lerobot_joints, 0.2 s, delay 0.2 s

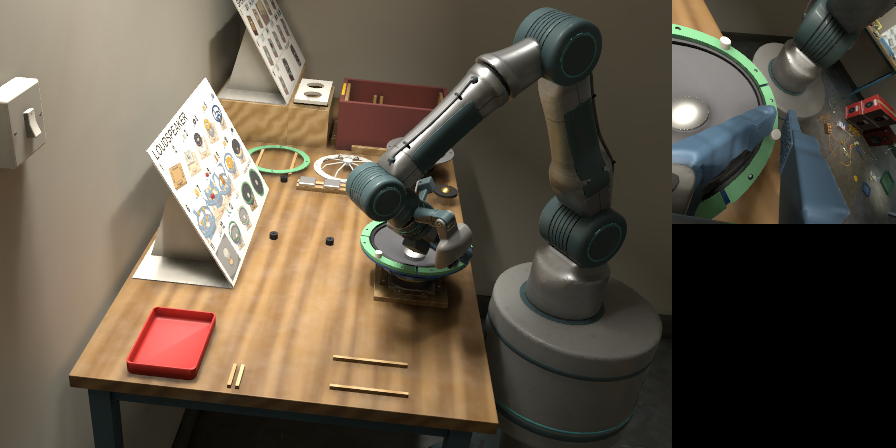R joints -52 20 111 1 102 -21, 207 231 123, -49 -62 -61, -87 40 29, 12. Torso joints 15. Base. Camera -15 1319 762, 35 -80 -49, -90 -44 8
{"j1.pos": -52.2, "j2.pos": 19.9, "j3.pos": 110.8, "j4.pos": 0.5, "j5.pos": 101.5, "j6.pos": -21.2, "grip.pos": 13, "t1.pos": 15.2, "forward.pos": 0.0, "left.pos": 0.0, "turn_left.pos": 0.0}

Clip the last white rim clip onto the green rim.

{"j1.pos": -52.2, "j2.pos": 20.5, "j3.pos": 111.5, "j4.pos": 0.5, "j5.pos": 100.1, "j6.pos": -21.2, "grip.pos": 9, "t1.pos": 14.8, "forward.pos": 0.0, "left.pos": 0.0, "turn_left.pos": 0.0}
